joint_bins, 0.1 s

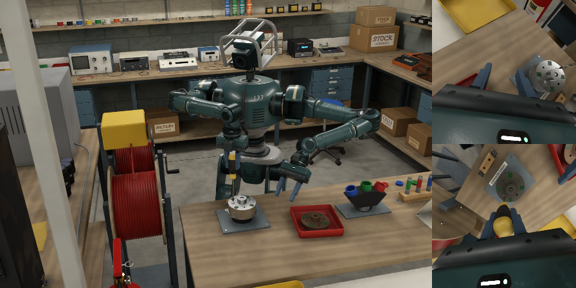R joints 106 2 -93 68 -74 93 72, 487 48 252, 0 0 -100, 10 99 0, 29. L joints 90 74 -101 125 -128 45 46, 493 249 154, 66 -25 -70, -35 -94 0, 52. Torso joints 458. Base. Camera 1789 441 962, -86 -30 -42, -32 95 -3

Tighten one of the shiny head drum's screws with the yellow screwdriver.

126 128 131 128 125 130 83 0 128 128 128 128 128 128 128 121 128 128 128 128
